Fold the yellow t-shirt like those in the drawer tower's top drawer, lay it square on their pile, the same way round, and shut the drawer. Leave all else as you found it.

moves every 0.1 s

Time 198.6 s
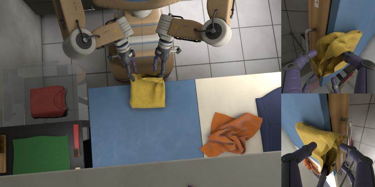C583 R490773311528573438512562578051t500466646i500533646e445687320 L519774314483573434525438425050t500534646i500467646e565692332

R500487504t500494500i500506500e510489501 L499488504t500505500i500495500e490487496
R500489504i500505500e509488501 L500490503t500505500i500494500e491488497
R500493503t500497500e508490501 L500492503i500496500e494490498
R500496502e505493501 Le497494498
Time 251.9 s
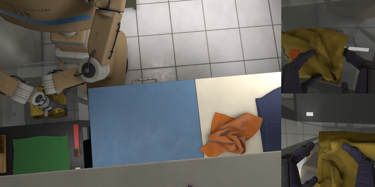C583 R391799269514597478401512491060t500462646i500538646e344700309 L388798293474597496596526509059t500538646i500463647e455706303

L500503499500500495500
L501503500501500495500
L503502500
L504501501500500498500t500499500i500502500
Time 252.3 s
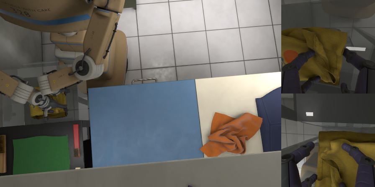C583 R391799269514597478401512491060t500462646i500538646e344700309 L389800292480598497597520509059t500538646i500463647e450706305

L505500502500500498500t500493499i500511498
L505500503500500498500t500486497i500521495
L505499503t500478495i500531491
L506499503500500499500t500481495
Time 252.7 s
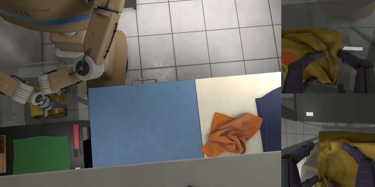C583 R391799269514597478401512491060t500462646i500538646e344700309 L391801293482598497598518509017t500520643i500487641e450706305

L506498502t500490499i500511498e500496498
L506498502500500499500t500498502i500498504
L504498502500500499500t500502503i500494505
Li500495504
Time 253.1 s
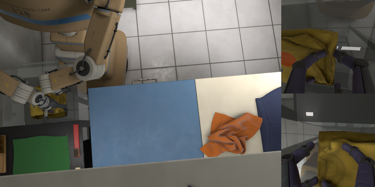C583 R391799269514597478401512491060t500462646i500538646e344700310 L393800293483599497598517509010t500516644i500489643e451705304

Lt500501501i500497502
Lt500501501i500497501
Li500498501
Li500498501
Li500498501
hold
Lt500501501
hold
L504498502t500504501i500495501
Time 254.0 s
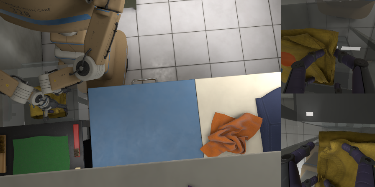C583 R391799269514597478401512491060t500462646i500538646e344700310 L393800293484599497598517509017t500518646i500484646e451705304

L508497502t500510501i500488501
L508498502500500499500t500515500i500483501
L505499502t500513500i500486500
L504499502500500498500
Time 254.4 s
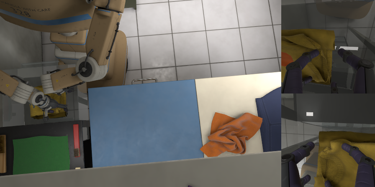C583 R391799269514597478401512491060t500462646i500538646e344700310 L396800294484599497598516509045t500532646i500470647e453705303

L505498502500500498500
L505498502500500498500
L504499502500500498500i500499500
L504499502500500498500
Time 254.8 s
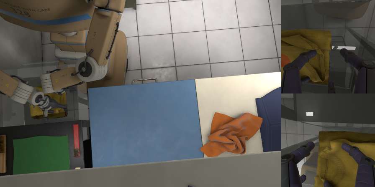C583 R391799269514597478401512491060t500462646i500538646e344700310 L397800294487599497599513509051t500534646i500466647e453704303

L505498502500500498500
L504497502500500498500
L503496502500500498500
L503494502500500498500
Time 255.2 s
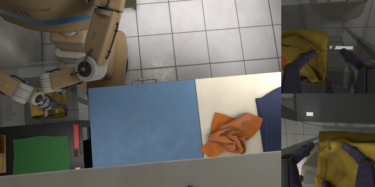C583 R391799269514597478401512491060t500462646i500538646e344700310 L399800294490599497599510509051t500535646i500466647e452704303

L502491503t500501500i500499500
L500488503
L499486503t500503500i500497500
L497486503501500501500
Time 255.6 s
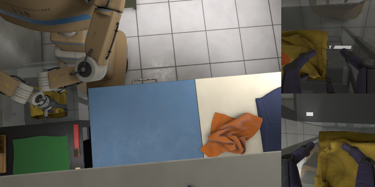C583 R391799269514597478401512491060t500462646i500538646e344700310 L399795295491600497599509509053t500536646i500465646e453702302

L495488504502500502500
L496492503
hold
hold
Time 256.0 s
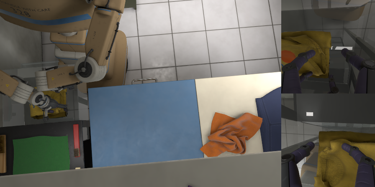C583 R391799269514597478401512491060t500462646i500538646e344700310 L398792296489599499599511509057t500537646i500463646e453700301

hold
R500491502 L500488500500500501500
R500482502 L500477500
R499473503 L500466501500500502500
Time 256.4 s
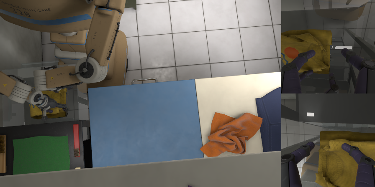C583 R391795269514596478401512491060t500462646i500538646e342698309 L397786296488599499599512509057t500537646i500463646e454698300

R499466503 L500459501499500503500e512477491
R498460504501500501500 L502453502498500504500e516465489
R497458506502500502500 L505454503498500505500e516466491
R496458506503499502500 L509457504497500505500e519466493
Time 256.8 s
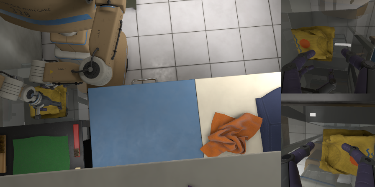C583 R390778270513597479401511491060t500462646i500538646e338687306 L398766296481598495598519509057t500537646i500463646e461685296

R494464506503499503500 L514464505497499504500e521469495
R493469507503500503500 L525468508498499503500e530471496
R494471507503500503500 L535472510498500502500
R493475507503500504500 L542478511498500502500e542479502
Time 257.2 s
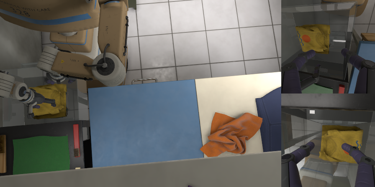C583 R387765273509598482401507491060t500462646i500538646e335677305 L410754299476597490597525509057t500537646i500463646e474673294

R493479508504500504500 L544485511498499502500e543485505
R492481508504500504500 L544490512498499501500e542492507
R492482508503500503500e501481502 L541494511497499500500e539496507
R491487509503500503500e502481502 L538498510
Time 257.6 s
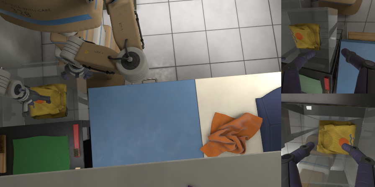C583 R383757276504599487400503491060t500462646i500538646e335670306 L429750303474596485596527509057t500537646i500463646e492668297

R492489509502500503500e502485502 L533498509498500499500
R494493508502500502500e503490502 L525499507e522494509
R495495505502500502500e502493501 L517498505499500499500e514489508
R497497503501500501500e502496501 L509499503
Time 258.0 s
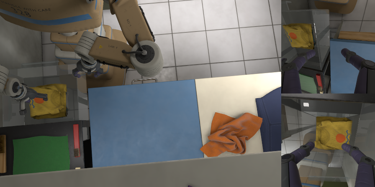C583 R381755278501599489400500491060t500462646i500538646e335665307 L439750305475595483596527509057t500537646i500463646e503665301

R498499502 L502499502
hold
hold
hold
hold
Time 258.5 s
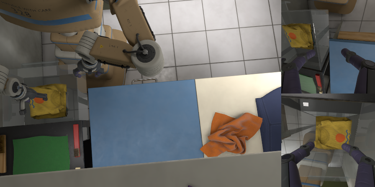C583 R381755279501599490400500491060t500462646i500538646e336664307 L440750305475596484596526509057t500537646i500463646e503665301

L498498501
hold
hold
hold
R497499510501500500500 L499499502
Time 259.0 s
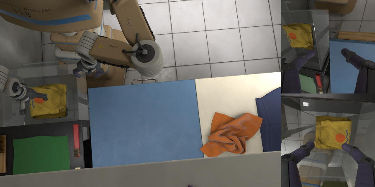C583 R381755279501599490400500491060t500462646i500538646e336664307 L439750305475596484596526509057t500537646i500463646e503665301

R495499520502500500500
R493499530504500500500
R492499536506500501500e491493501
R492499538506500501500e494491502
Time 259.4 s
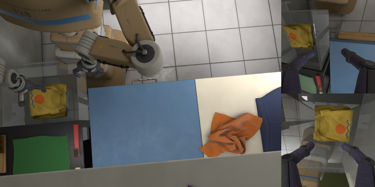C583 R378755290500600495400500491060t500462646i500538646e332663307 L439750305475596484596526509057t500537646i500463646e503665301

R493499539506500501500
R494500540507500501500
R494501540508500500500
R494504540508500500500
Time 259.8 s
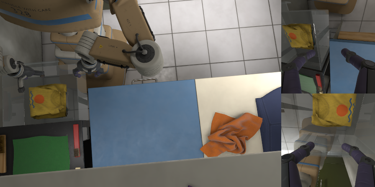C583 R376756307500600504400500491060t500462646i500538646e328663307 L439750305475596484596526509057t500537646i500463646e503665301

R495506539508500501500
R496508539507500501500
R496511537506500501500
R496518533506500501500
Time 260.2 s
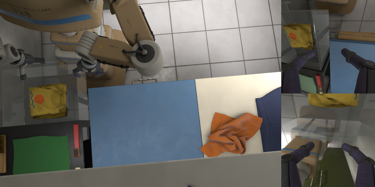C583 R374760324499599514400500491060t500462646i500538646e328667307 L439750305475596484596526509057t500537646i500463646e503665301

R496524527505500500500
R497526518502500500500
R499525510499500500500
R500522505498500500500
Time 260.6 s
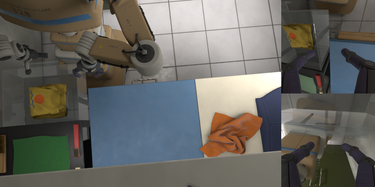C583 R374771332498598517400500491060t500462646i500538646e330678306 L439750305475596484596526509057t500537646i500463646e503665301

R499516502498500499500
R499508501
hold
hold
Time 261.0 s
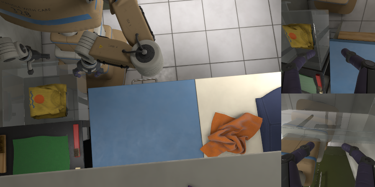C583 R373775332499599516400500491060t500462646i500538646e331681306 L439750305475596484596526509057t500537646i500463646e503665301

hold
R500498498499500500500
R500498496498500500500
R500499495497500500500
R500499494497500500500
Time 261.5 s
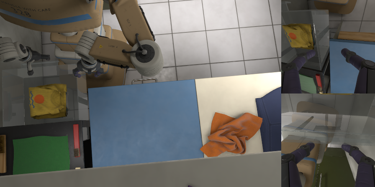C583 R374775330499599513400500491060t500462646i500538646e331681306 L439750305475596484596526509057t500537646i500463646e503665301

R500499494497500500500
R500498493496500500500
R500498491496500499500e501494500
R501499489496500499500
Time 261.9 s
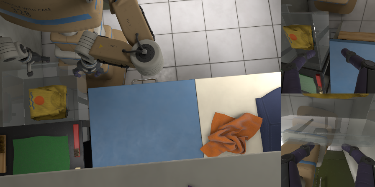C583 R374775327499600509400500491060t500461646i500538646e331680306 L439750306475596484596526509057t500537646i500463646e503665301

R501499486495500499500
R501498485494500499500
R502498483493500499500
R502499481492500499500
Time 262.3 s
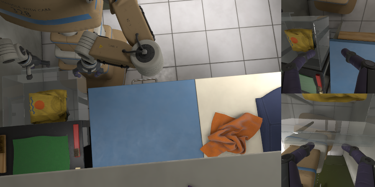C583 R374775321500600501400500491060t500461646i500538646e332678306 L439750305475596484596526509057t500537646i500463646e503665301

R502498479491500499500
R502498479491500499500i500499500
R502498478491499499500
R502498478491499499500
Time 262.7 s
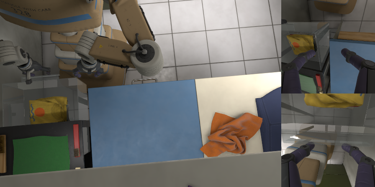C583 R375775311501599488400500491060t500462646i500538647e332678306 L439750305475596484596526509057t500537646i500463646e503665301

R502498477491500499500
R503498477491500499500t500500499
R503499477491500499500
R502499478491500499500
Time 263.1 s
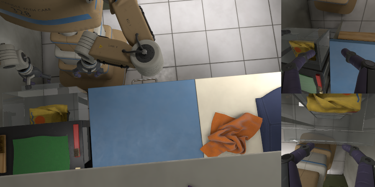C583 R376775300502597476400500491060t500462645i500539647e333678305 L439750305475596484596526509057t500537646i500463646e503665301

R502499478491500499500
R502499478491500499500
R502499478491500499500t500500501
R502498478492499500500
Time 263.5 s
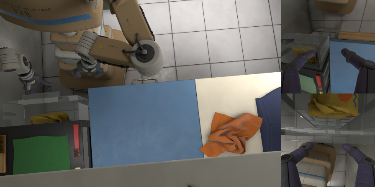C583 R377776290503593464400500491061t500461645i500539647e333679305 L439750305475596484596526509057t500537646i500463646e503665301

R502498478493499500500
R502499478494500499500i500498500
R502499479495500499500
R502499481495499499500
